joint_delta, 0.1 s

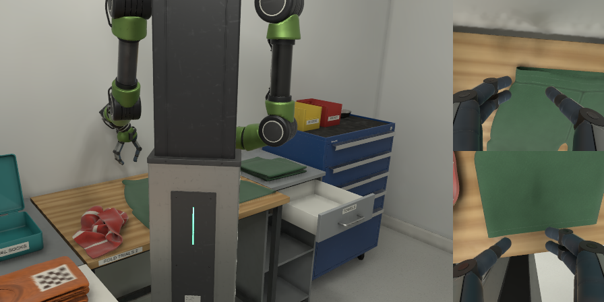R joints -65 -9 94 35 -69 106, 185 119 902, 6 0 -100, 64 -77 4, 50, tips 0 -34 145, 12 32 147, -12 32 147. L joints 26 17 65 40 -74 95, 557 376 912, 0 0 -100, 64 -77 0, 50, tips 0 34 146, 12 -33 146, -12 -33 146. Torso joints 830. Base. Camera -1214 -110 1497, 96 2 -28, 3 -100 3

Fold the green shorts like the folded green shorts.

R450522482486566595501t500500500i500500500m500500500 L500507489501502497501t500500500i500500500m500500500 B500500500
